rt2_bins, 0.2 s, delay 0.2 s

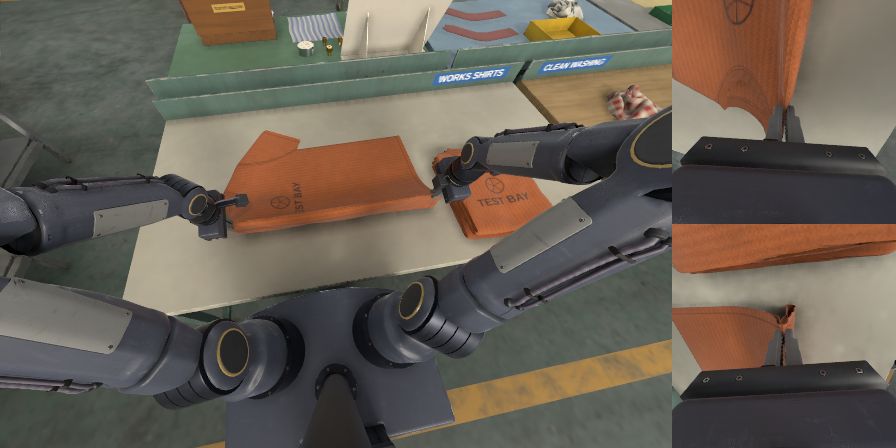R 397 -380 93, 26 0 -97, -97 -1 -26, 3. L 396 228 93, 25 0 -97, -97 0 -25, 4. Base. Camera 36 -12 672, 47 -8 -88, -18 -98 0

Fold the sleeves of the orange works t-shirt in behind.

0 118 128 120 129 122 128 254 118 128 119 129 124 128 253 128 128 128
